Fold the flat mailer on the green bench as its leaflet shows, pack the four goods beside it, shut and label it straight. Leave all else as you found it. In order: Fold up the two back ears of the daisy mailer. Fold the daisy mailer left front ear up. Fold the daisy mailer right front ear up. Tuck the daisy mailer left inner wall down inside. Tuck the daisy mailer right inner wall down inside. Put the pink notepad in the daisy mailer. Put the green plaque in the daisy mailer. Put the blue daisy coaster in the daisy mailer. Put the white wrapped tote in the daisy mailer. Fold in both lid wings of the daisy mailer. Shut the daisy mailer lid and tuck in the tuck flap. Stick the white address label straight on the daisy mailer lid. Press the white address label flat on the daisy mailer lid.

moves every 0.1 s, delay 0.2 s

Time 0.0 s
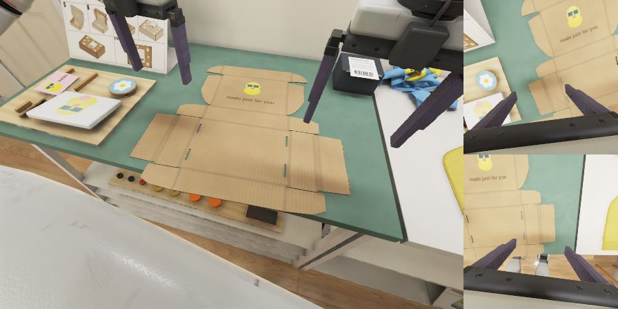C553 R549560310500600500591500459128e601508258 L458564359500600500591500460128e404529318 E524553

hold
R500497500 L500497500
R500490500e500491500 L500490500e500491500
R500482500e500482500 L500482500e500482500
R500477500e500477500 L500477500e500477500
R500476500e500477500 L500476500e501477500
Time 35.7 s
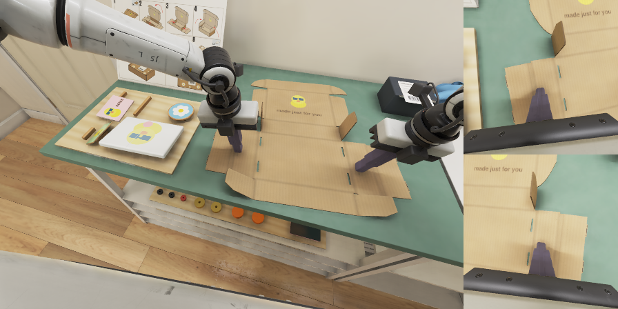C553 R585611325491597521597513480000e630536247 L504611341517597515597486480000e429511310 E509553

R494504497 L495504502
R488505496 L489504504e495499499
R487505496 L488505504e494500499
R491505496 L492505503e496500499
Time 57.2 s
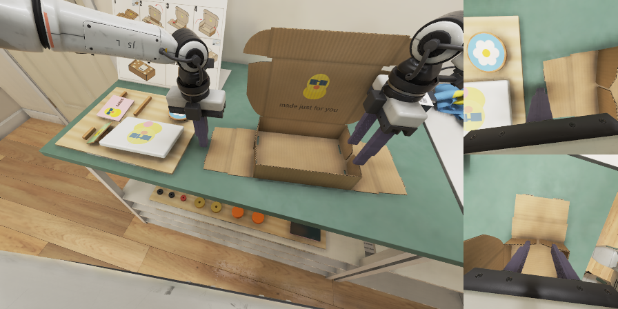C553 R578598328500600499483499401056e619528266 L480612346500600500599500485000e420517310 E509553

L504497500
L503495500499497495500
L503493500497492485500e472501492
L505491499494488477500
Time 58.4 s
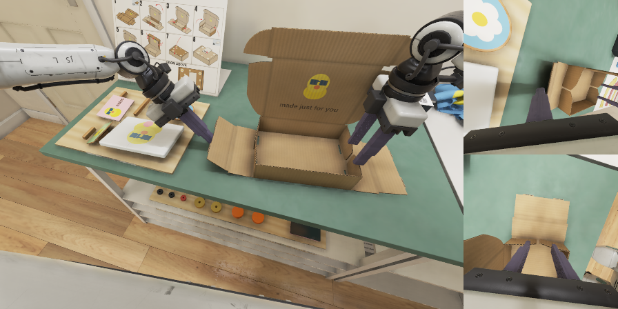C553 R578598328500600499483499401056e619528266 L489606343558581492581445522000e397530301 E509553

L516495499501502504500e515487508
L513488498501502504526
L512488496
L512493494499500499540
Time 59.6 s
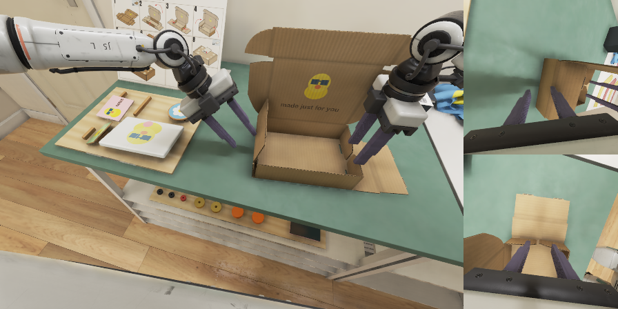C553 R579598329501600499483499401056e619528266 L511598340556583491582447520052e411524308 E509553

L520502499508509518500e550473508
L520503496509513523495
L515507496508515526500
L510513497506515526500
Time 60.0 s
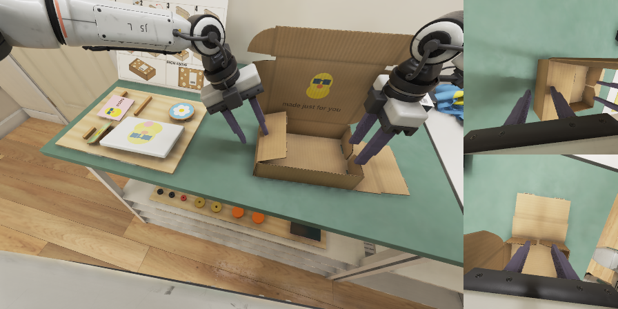C553 R579598329501600499483499401056e619528266 L517597341533594496594467505051e430514311 E509553

L505517498504513523500
L500521498503509516500
L497524499501505508500
R500511501 L493524501
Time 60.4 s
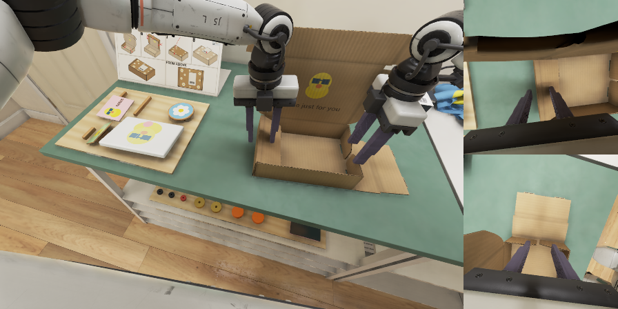C553 R578598329500600499483499401056e618528267 L520601340503600501599497486045e452513310 E509553

R501504501 L489522503499500502500
R501500501 L490516502499500501460
L491511501500500502460
R500501502 L493508501500500502460
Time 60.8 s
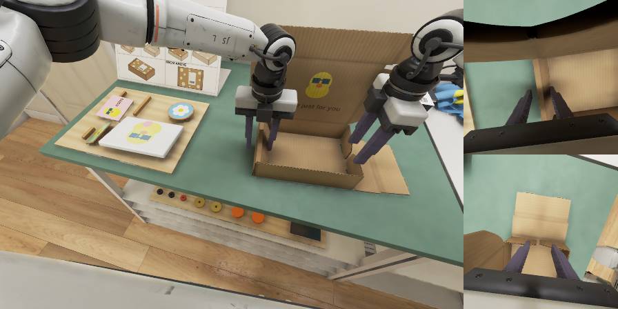C553 R578597328500600499483499401056e618527266 L518607340502600500599498485046e452516311 E509553

L495505501500499502466
hold
hold
L500506499499500501500
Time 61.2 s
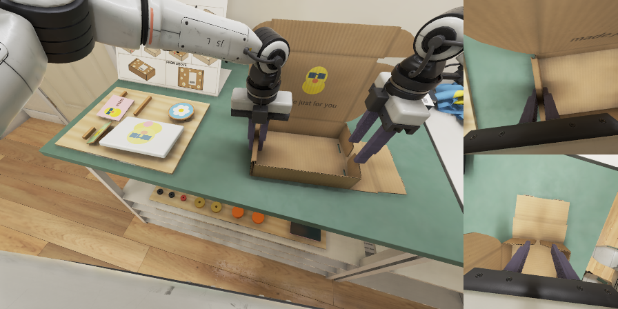C553 R578597328500600500483500401056e619527266 L516608341501600501599499485012e451516311 E509553

hold
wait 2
L501511499499500500504
L501517499
L501521499
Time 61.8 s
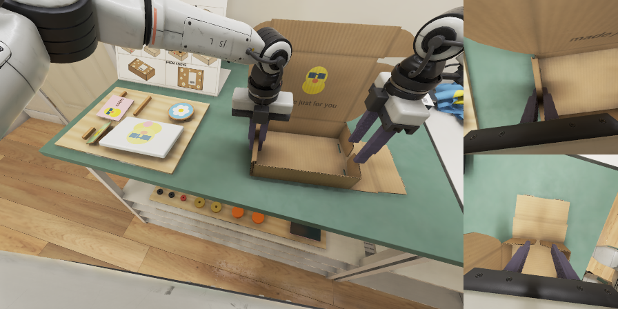C553 R578597329500600500483500401056e619527266 L516608341500600501599500485012e452516311 E509553

L500524499
L500525499
L500523499499499500504
hold
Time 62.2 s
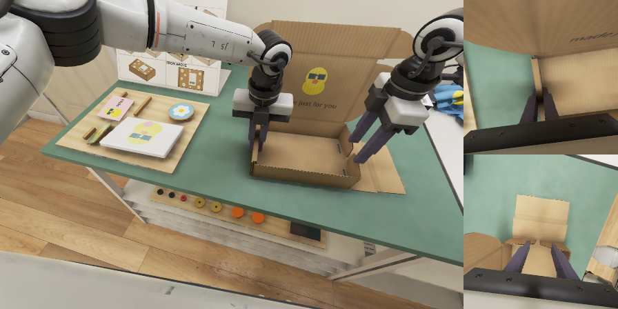C553 R578597329500600500483500402056e619527266 L517609341500600501599500484013e453517312 E509553

hold
hold
hold
R506493501500494500500
R512484500500487500460
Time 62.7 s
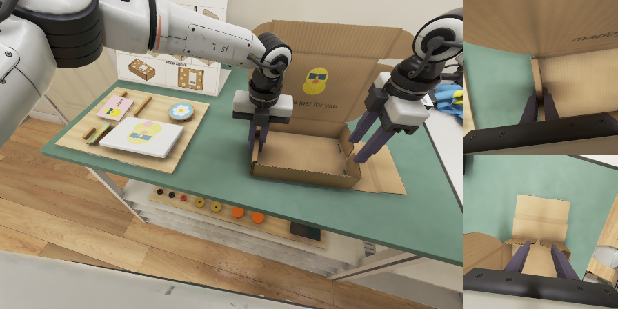C553 R578597329500600500483500402055e619527266 L517610341500600501599500485013e453517312 E509553

R520485501500479500460
R526496501500473500460
R529503501500471500460
R529505500499471500500
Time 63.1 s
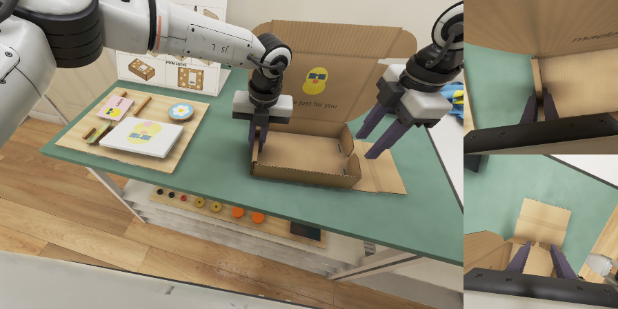C553 R584592328500600500506500400030e622526262 L517610341500600501599500485013e453517311 E509553

R529506500499471500500
R530507500500471500500
R529507499500470500500
R529507499500470500500
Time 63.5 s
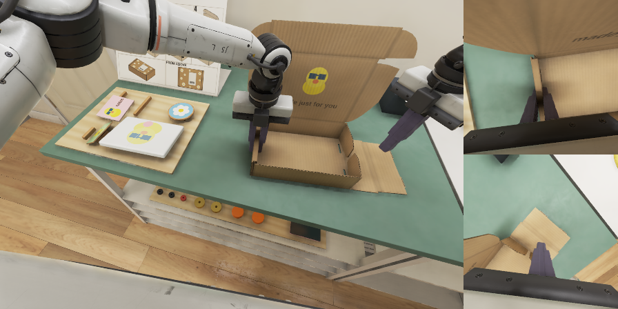C553 R597593327500600500548500412000e625528257 L517610341500600501599500485012e453517311 E509553

R528509500500471499500e505499490
R527512500500471499500
R523517500500470500500
R518523500500471500500
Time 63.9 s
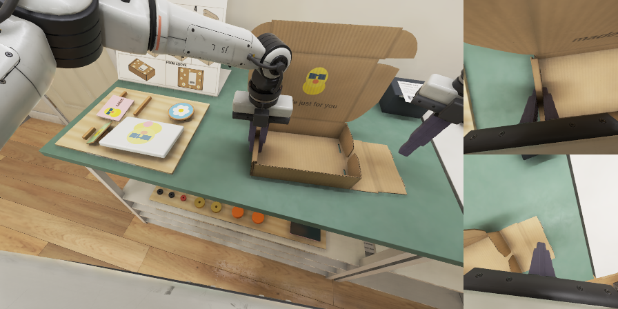C553 R609596327500600501581500442000e627529253 L517610341500600501599500485012e453517311 E509553

R511527501500475499500
R505527501500479499500
R502518501499488500500
hold
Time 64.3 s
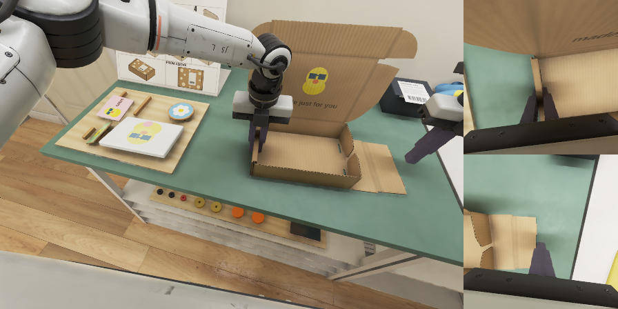C553 R616606326500600501598500478000e628533252 L517610341500600501599500485012e453517311 E509553

R500502502500500500500
hold
R500503501
R498508502
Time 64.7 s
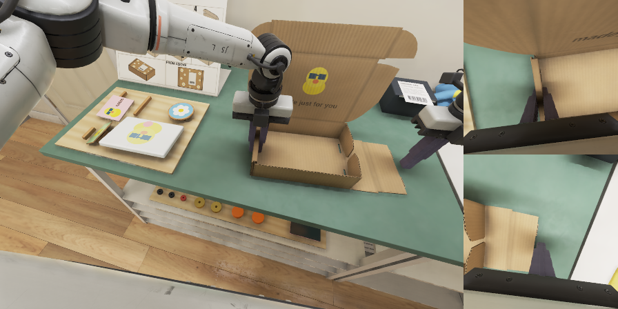C553 R616609326500600500599500485000e628533253 L517610341500600501599500485012e453517311 E509553

R497513503
R495510504
R494504503
R495500502
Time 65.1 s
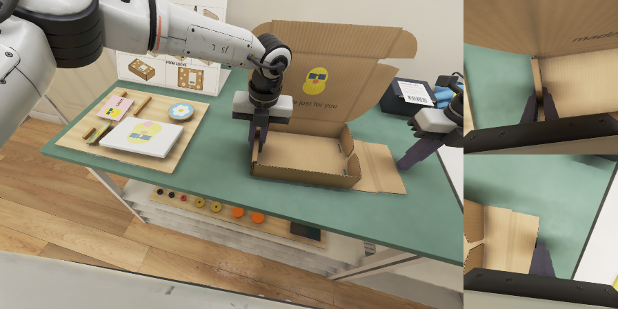C553 R615612326500600500599500485000e627534253 L517610341500600501599500485012e453517311 E509553

R497497501500501502500
R497494501501505510500
R496492500501510520500
R494490500501514527500
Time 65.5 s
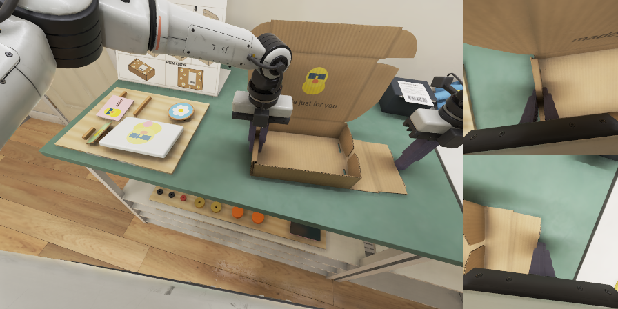C553 R614611327498600501599502483000e628534252 L516610341500600501599501485012e452517311 E509553

R493489500500515530500
R490489501499515530500
R487491501498513528500
R481499503498508519500
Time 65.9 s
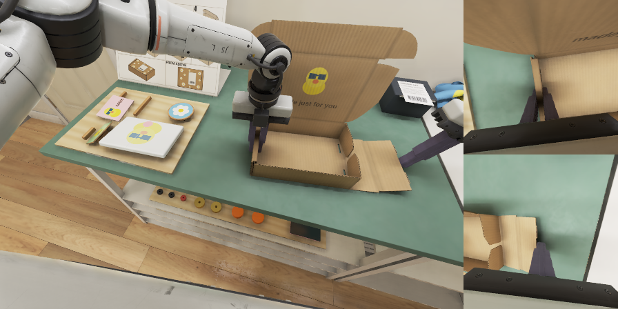C553 R612606326461592506585539464000e629538248 L516610341500600501599501485012e452517311 E509553

R477508504498503508500
R476512505
R477510505500499499500
R481500505501498497500
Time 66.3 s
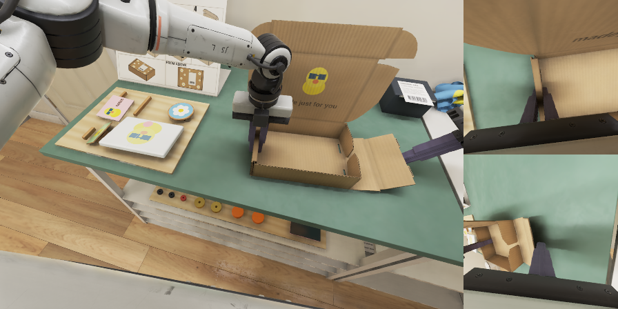C553 R606606327443581509570555455000e629541248 L517610341500600501599500485012e453517311 E509553

R485490504501498496526e501491501
R488488502e502489498
R487490499500499500540e502494497 Le501505500
R485494498499500503540
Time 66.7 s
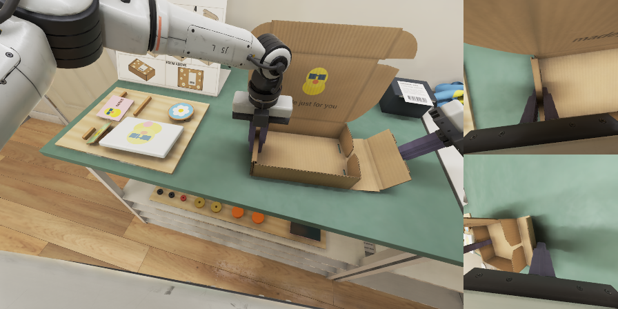C553 R600605328447584509574552457000e629539248 L516611341500600501599501485012e452518311 E509553

R479497500499501505529
R477500501
R474497505
R472495511 L500515498
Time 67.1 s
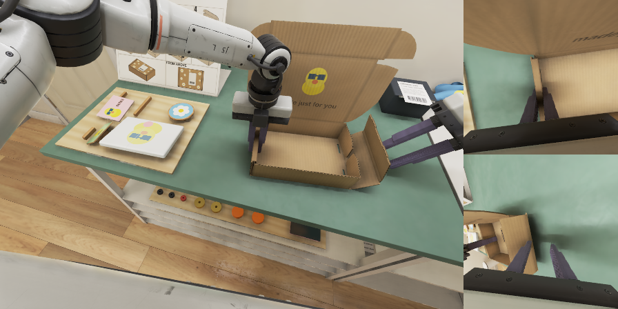C553 R595601327444582510571554456052e630538246 L516611341500600501599501485012e453517311 E509553

R474495516
R478498514500498496500
R482502509501496491500
R484504505501493483500
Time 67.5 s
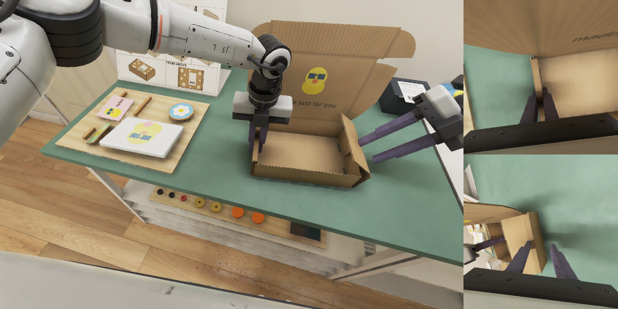C553 R584597331444582509572554456052e628537251 L517611341500600501599500486012e453517311 E509553

R485504504501489477495
R483506504500486474500
R484509502499484474500e479484531
R494514501498486476500e478486529
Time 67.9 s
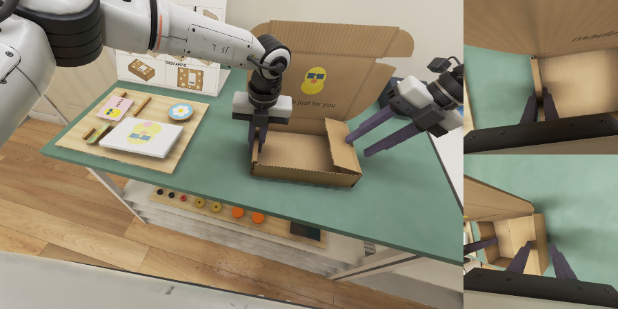C553 R578597333467594506588533467051e623532260 L516611341499600501599501486012e453517311 E509553

R497521499497488481500
R500530498496493488500
R502538496
R506545495
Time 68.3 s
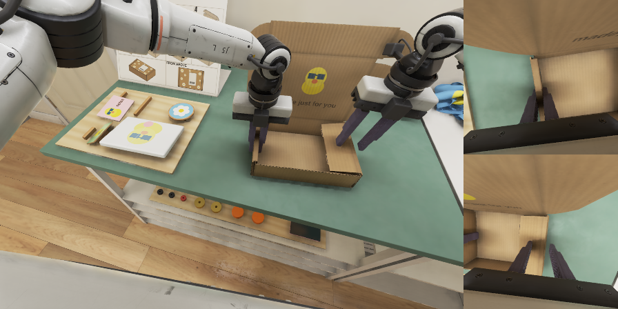C552 R576597335497600504599503483045e617527269 L517611342500600501599500486012e453517312 E509553

R501504504499500500500 L501503503499500500500
hold
R500504503
hold
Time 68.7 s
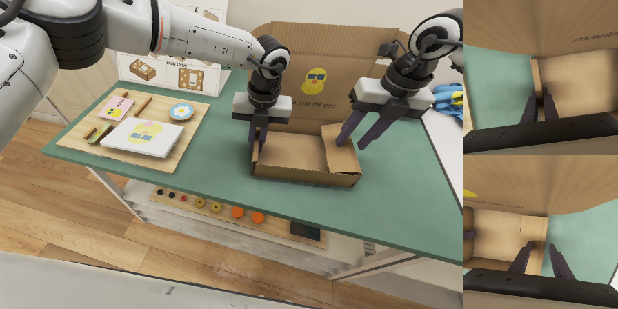C553 R576596334495600503599505484046e616527268 L517610341500600501599500486012e453516311 E509553

hold
hold
hold
hold
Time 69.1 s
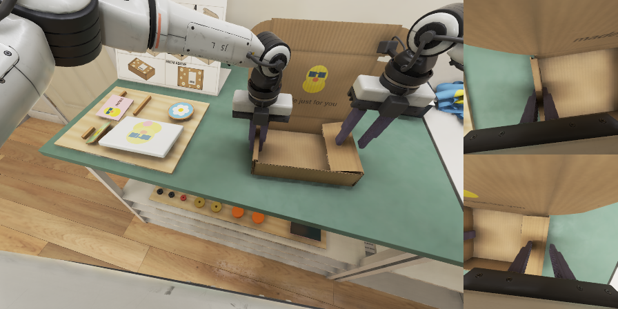C553 R576597334497600503599503484046e616527268 L517610342501600501599499486012e453517311 E509553

hold
hold
R502503499499500499460
R504503498498499498460
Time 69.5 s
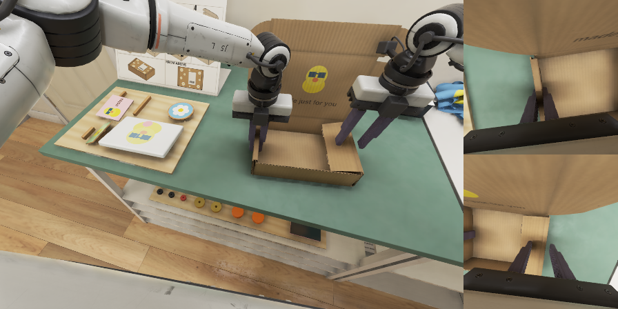C553 R576597334498600503599503484046e616527268 L517610342501600501599499486012e453517311 E509553

R507503497497498497460
R506505497
R504507497498500499466
R502509498
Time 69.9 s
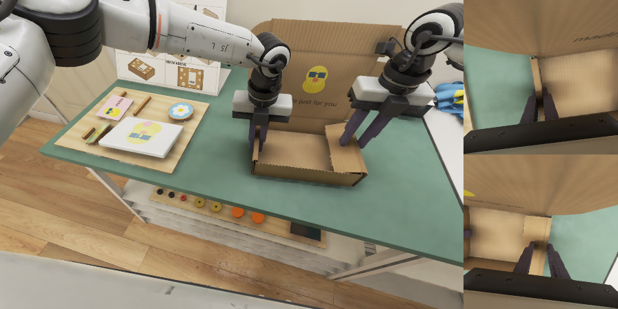C553 R578597334500600501599500485018e616526269 L517610342501600501599499486012e453517311 E509553

R501511498
R499501499499500500500 L500501501500500500500
hold
R499501500
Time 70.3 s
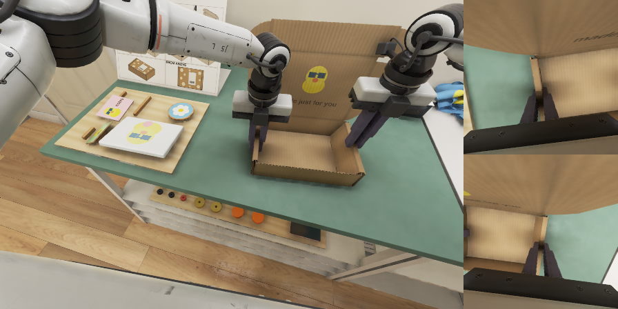C553 R578597334501600501599499485013e616526269 L517610342501600501599499485012e453517311 E509553

hold
hold
hold
R499501499499499500513
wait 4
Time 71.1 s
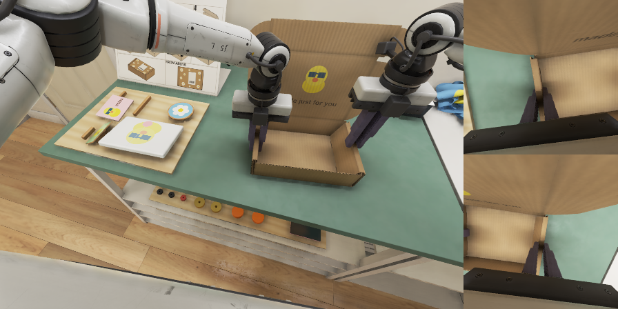C553 R578597334501600501599500485013e616526269 L516610342501600501599499485012e452517311 E509553

hold
R500509499
R500523498
R501531497499500500500
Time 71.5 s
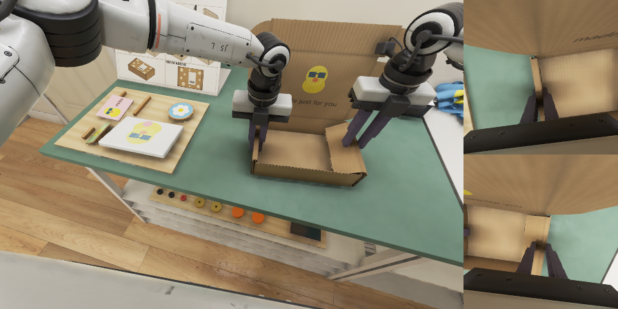C553 R578597334500600500599500486027e615527269 L517610342501600501599499485012e453517311 E509553

R503530498 L500501500
R503521499
R505514499500500499473
R505514498
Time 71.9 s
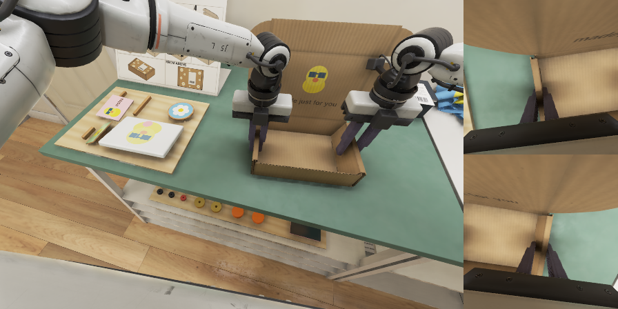C553 R577606334500600500599500486027e616531270 L517610342501600501599499486012e453517311 E509553

hold
hold
hold
hold
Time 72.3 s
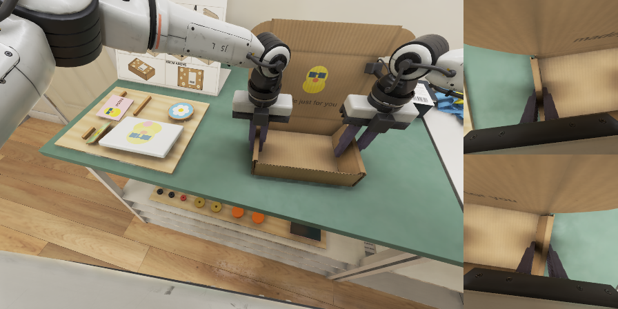C553 R577608334499600501599501486028e616531269 L517610342501600501599499486012e453517311 E509553

hold
hold
hold
hold
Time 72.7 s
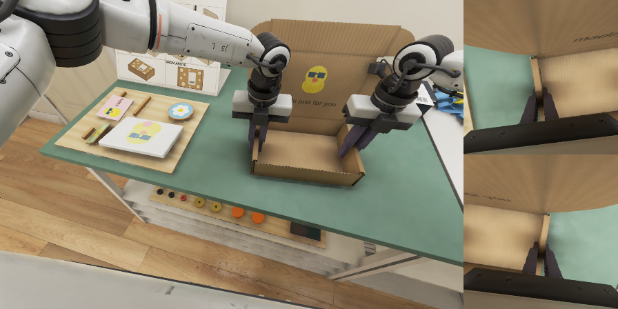C553 R578608333499600500599501486012e616531269 L516610342500600501599500486012e453517311 E509553

hold
R500513499499500500496
R500518499
R500522499
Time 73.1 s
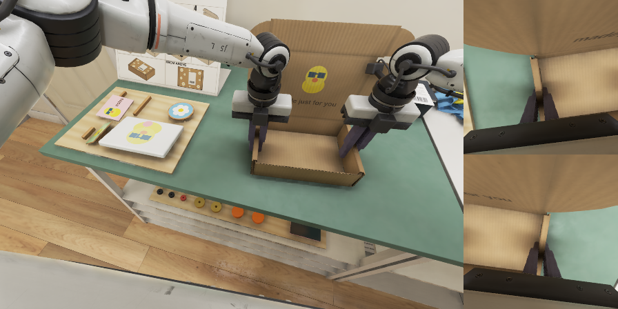C553 R578608334500600500599500486012e616531269 L517610342501600501599499486012e453517311 E509553

R500526499
hold
R500522498498500501504
R500522498
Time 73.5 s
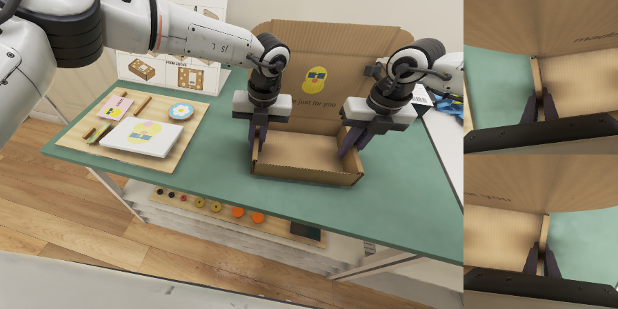C553 R578609334501600501599499486013e616532270 L517610342501600501599500486012e453517312 E509553

hold
hold
hold
hold
R499510498498500501511 L501499503500500500512
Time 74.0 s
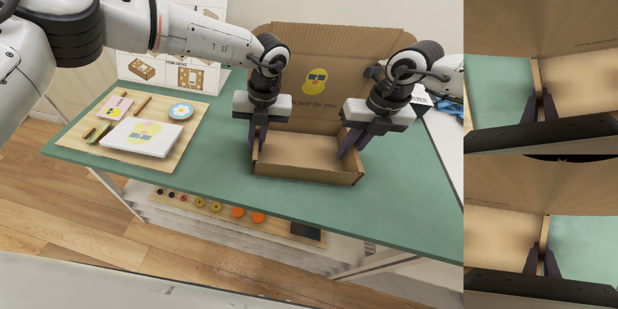C553 R578610334501600501599499486013e616532270 L517610342501600501599500486012e453517311 E509553

R498502498 L501498504
R498500499 L501498504
R499495500 L500494502
R500477500 L499476500
R501459499 L498458500
